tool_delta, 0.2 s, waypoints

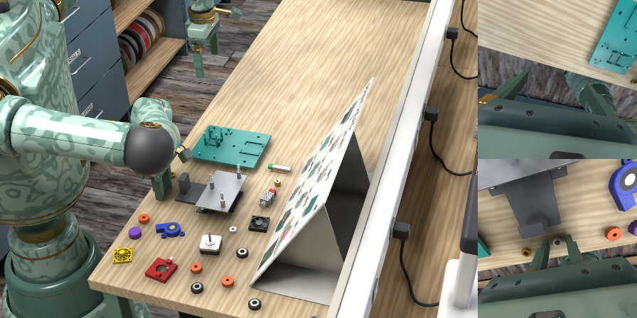R -242 1039 1237, 0 100 0, -34 0 -94, 32. L -139 904 1590, 1 100 0, -29 0 -96, 110. Base. Camera 1055, -4 61 79, 100 6 0

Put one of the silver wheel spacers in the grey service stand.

R500500502501501501500 L500500500 B500500501
